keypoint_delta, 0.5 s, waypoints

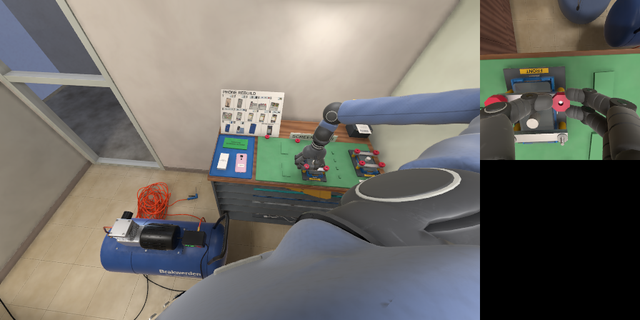R 367 811 575, 0 100 0, -98 0 20, 18, tips 0 -22 158, 15 17 160, -15 19 160. Base. Head -28 52. Camera 878, 0 79 61, 100 0 0

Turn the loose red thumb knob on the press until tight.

R500500499485499498518499502t500510495i500493496m500493497 B500500500 E500500
